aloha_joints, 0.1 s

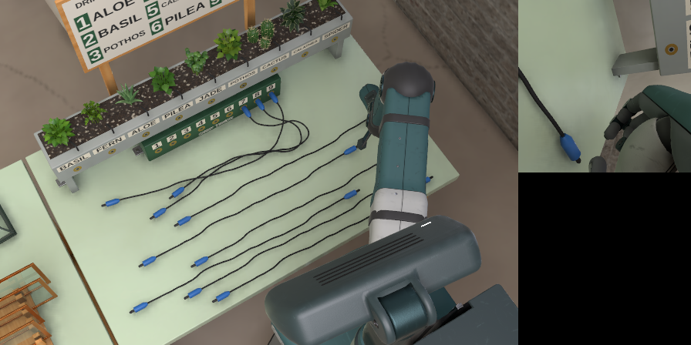R joints 38 75 92 -36 -46, 532 -381 40, -1 -54 -84, 100 -5 2, 14, tips 18 27 106, 17 67 108, 6 44 74. Torso joints 781. Base. Camera -135 363 1684, 36 -20 -91, -50 -87 -1
[0.657, 1.302, 1.611, -0.622, -0.798, 0.14, 0.018, 0.027, 0.106, 0.017, 0.067, 0.108, 0.006, 0.044, 0.074, 0.781, 0.000, 0.000, 0.000]

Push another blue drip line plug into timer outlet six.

[0.652, 1.382, 1.554, -0.643, -0.796, 0.15, 0.018, 0.027, 0.106, 0.018, 0.067, 0.107, 0.006, 0.044, 0.074, 0.781, 0.000, 0.000, 0.000]
